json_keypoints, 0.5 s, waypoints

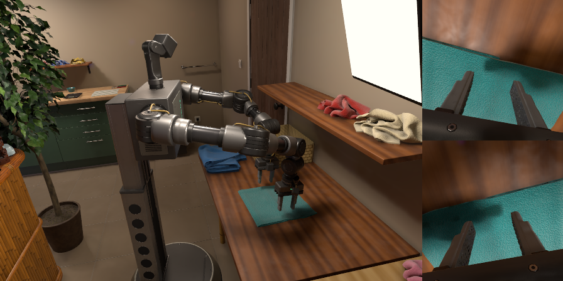R 594 -209 61, -8 -2 -100, -97 -24 9, 50. L 538 15 61, -8 -2 -100, 97 25 -9, 51. Base. Camera 343 -1200 822, -5 92 -40, 100 3 -6
{"right": {"points": [604.4, -206.7, 181.0, 628.5, -200.5, 58.4, 560.4, -217.4, 64.4]}, "left": {"points": [547.5, 17.9, 180.7, 572.0, 24.2, 58.1, 503.2, 6.6, 64.2]}, "base": [0.0, 0.0, 0.000]}

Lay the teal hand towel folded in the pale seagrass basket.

{"right": {"points": [602.3, -207.6, 139.9, 626.4, -201.4, 17.3, 558.3, -218.3, 23.3]}, "left": {"points": [545.6, 17.4, 138.8, 570.0, 23.7, 16.2, 501.2, 6.2, 22.3]}}
